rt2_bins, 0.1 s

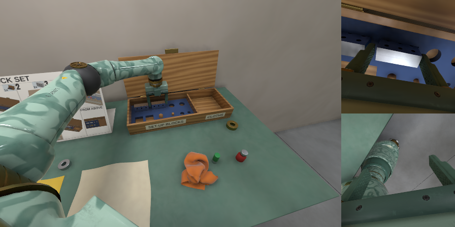R 298 -285 1107, 0 0 -100, 0 -100 0, 110. L 618 338 916, 1 -1 -100, 62 -79 1, 83. Base. Head 26 43. Camera 154 36 1346, 66 32 -68, 43 -90 0

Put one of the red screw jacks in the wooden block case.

0 128 128 128 128 128 128 0 128 128 133 128 128 128 63 128 128 128 128 128
